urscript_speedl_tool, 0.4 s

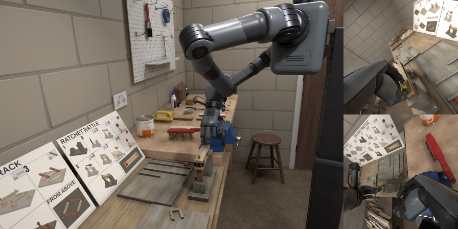R 224 329 1123, 12 29 -95, -67 73 14, 23, tips 17 27 123, 25 67 125, 6 67 124, -14 67 121. L 130 397 941, -1 100 -1, 30 1 95, 19, tips 17 -29 123, 25 -64 125, 6 -65 125, -13 -40 67. Base. Camera 538, -1 28 96, 100 5 0

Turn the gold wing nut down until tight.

speedl(in_tool([0.000, 0.000, 0.000, 0.00, 0.00, 0.00]), a=5) # right
rq_move(192) # right
set_thumb([0.000, 0.000, 0.000]) # right
set_index([0.000, 0.000, 0.000]) # right
set_middle([0.000, 0.000, 0.000]) # right
set_ring([0.000, 0.000, 0.000]) # right
speedl(in_tool([0.000, 0.001, 0.002, 0.00, 0.01, 0.04]), a=5) # left
rq_move(208) # left
set_thumb([0.000, 0.000, 0.000]) # left
set_index([0.000, 0.000, 0.000]) # left
set_middle([0.000, 0.000, 0.000]) # left
set_ring([0.000, 0.000, 0.000]) # left
set_base([0.000, 0.000, 0.000])
